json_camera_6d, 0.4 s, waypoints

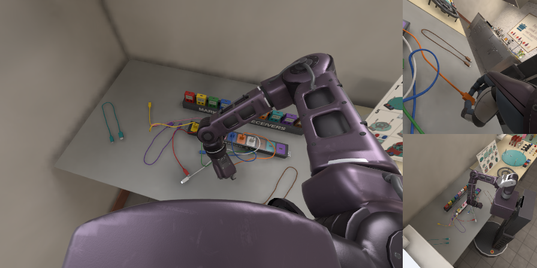R 87 138 584, 1 48 88, 55 73 -40, 3, tips 14 27 90, 16 49 92, 6 38 53, -8 34 48, -18 34 44. Base. Head 0 63. Camera 1433, 0 -45 -89
{"arm": {"position": [0.087, 0.138, 0.584], "rotation": [0.836, -0.488, 0.252, 0.549, 0.732, -0.404], "gripper": 0.003, "thumb": [0.014, 0.027, 0.090], "index": [0.016, 0.049, 0.092], "middle": [0.006, 0.038, 0.053], "ring": [-0.008, 0.034, 0.048], "little": [-0.018, 0.034, 0.044]}, "base": [0.000, 0.000, 0.000], "head": [-0.001, 1.099]}

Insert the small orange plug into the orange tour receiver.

{"arm": {"position": [0.081, 0.076, 0.539], "rotation": [0.836, -0.488, 0.252, 0.549, 0.731, -0.404], "gripper": 0.000, "thumb": [0.015, 0.034, 0.088], "index": [0.017, 0.042, 0.088], "middle": [0.006, 0.038, 0.053], "ring": [-0.009, 0.036, 0.047], "little": [-0.018, 0.034, 0.043]}, "base": [0.000, 0.000, 0.000], "head": [0.002, 1.098]}
